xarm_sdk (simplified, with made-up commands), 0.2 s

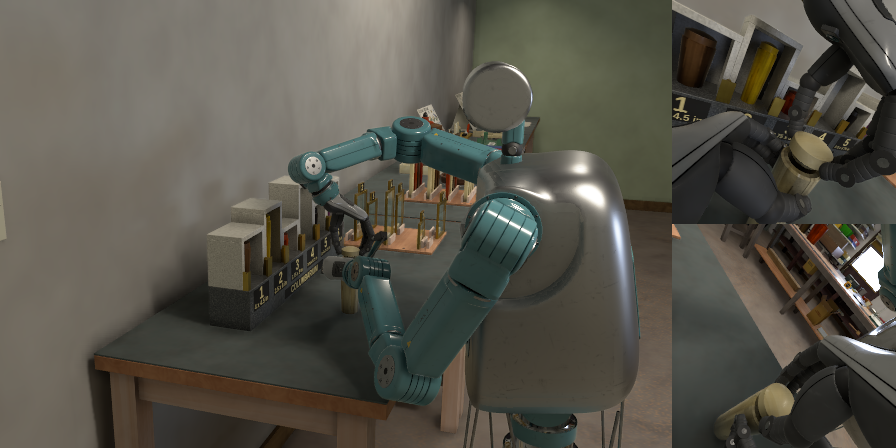R 466 -202 147, 0 0 -100, -91 -42 0, 35, tips 15 21 124, 21 72 125, 4 72 125. L 466 -196 98, 0 -93 -38, -100 0 0, 38, tips 15 -19 124, 22 -72 125, 5 -72 125. Base. Camera -9 1319 612, 31 -92 -25, -95 -32 1
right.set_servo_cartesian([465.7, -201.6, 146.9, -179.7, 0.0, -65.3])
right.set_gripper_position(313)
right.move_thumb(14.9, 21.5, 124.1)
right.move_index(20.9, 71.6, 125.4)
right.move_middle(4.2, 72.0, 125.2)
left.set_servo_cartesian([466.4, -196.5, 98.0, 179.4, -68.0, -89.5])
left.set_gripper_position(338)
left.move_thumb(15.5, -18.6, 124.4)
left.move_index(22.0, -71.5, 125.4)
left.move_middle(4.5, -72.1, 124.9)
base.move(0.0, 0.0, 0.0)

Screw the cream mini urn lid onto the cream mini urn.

right.set_servo_cartesian([465.2, -201.5, 140.4, -179.8, 0.0, -65.6])
right.set_gripper_position(184)
right.move_thumb(17.9, 52.4, 114.1)
right.move_index(19.9, 50.7, 119.2)
right.move_middle(4.8, 60.0, 121.3)
left.set_servo_cartesian([466.7, -195.8, 96.8, 180.1, -67.7, -90.2])
left.set_gripper_position(210)
left.move_thumb(17.4, -50.9, 114.8)
left.move_index(20.5, -50.6, 119.4)
left.move_middle(4.7, -61.8, 121.5)
